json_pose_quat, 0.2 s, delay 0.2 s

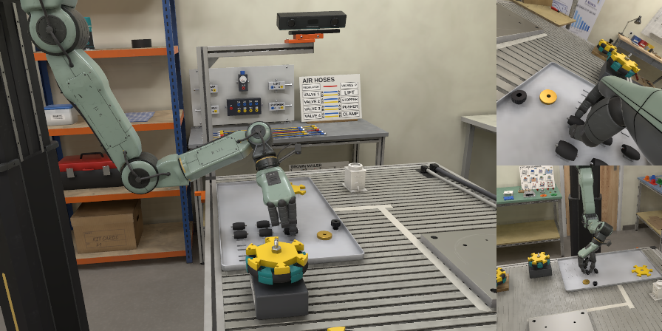R 638 16 26, 17 4 -98, 24 -97 0, 6, tips 20 38 148, 21 74 150, 8 53 87, -14 49 77. Base. Camera 687 -980 517, -15 94 -30, 99 14 -4
{"arm": {"position": [0.638, 0.016, 0.026], "rotation": [0.011, -0.989, -0.119, -0.088], "gripper": 0.006, "thumb": [0.020, 0.038, 0.148], "index": [0.021, 0.074, 0.150], "middle": [0.008, 0.053, 0.087], "ring": [-0.014, 0.049, 0.077]}, "base": [0.000, 0.000, 0.000]}

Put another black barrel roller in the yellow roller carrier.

{"arm": {"position": [0.638, 0.016, 0.038], "gripper": 0.000, "thumb": [0.021, 0.049, 0.145], "index": [0.022, 0.064, 0.147], "middle": [0.008, 0.053, 0.081], "ring": [-0.014, 0.049, 0.072]}}
